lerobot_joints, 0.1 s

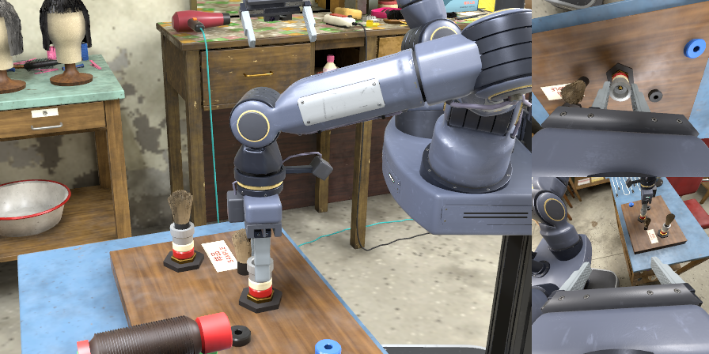R joints -14 19 -1 98 33 73 80, 396 -15 332, -20 75 -63, 97 23 -4, 110. L joints 72 47 66 94 114 -72 -162, 429 446 93, 0 0 -100, -13 99 0, 36. Torso joints 524. Base. Camera 407 1296 587, 1 -92 -39, -100 -1 0
{"right_j1.pos": -13.6, "right_j2.pos": 18.9, "right_j3.pos": -1.3, "right_j4.pos": 97.6, "right_j5.pos": 33.5, "right_j6.pos": 73.0, "right_j7.pos": 79.6, "right_grip.pos": 100, "left_j1.pos": 72.1, "left_j2.pos": 46.7, "left_j3.pos": 65.8, "left_j4.pos": 94.2, "left_j5.pos": 113.9, "left_j6.pos": -72.2, "left_j7.pos": -162.0, "left_grip.pos": 33, "t1.pos": 523.7, "forward.pos": 0.0, "left.pos": 0.0, "turn_left.pos": 0.0}

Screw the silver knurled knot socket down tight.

{"right_j1.pos": -13.6, "right_j2.pos": 18.9, "right_j3.pos": -1.3, "right_j4.pos": 97.6, "right_j5.pos": 33.5, "right_j6.pos": 73.0, "right_j7.pos": 79.6, "right_grip.pos": 100, "left_j1.pos": 72.3, "left_j2.pos": 47.0, "left_j3.pos": 66.3, "left_j4.pos": 94.1, "left_j5.pos": 113.6, "left_j6.pos": -72.6, "left_j7.pos": -166.4, "left_grip.pos": 43, "t1.pos": 523.7, "forward.pos": 0.0, "left.pos": 0.0, "turn_left.pos": 0.0}
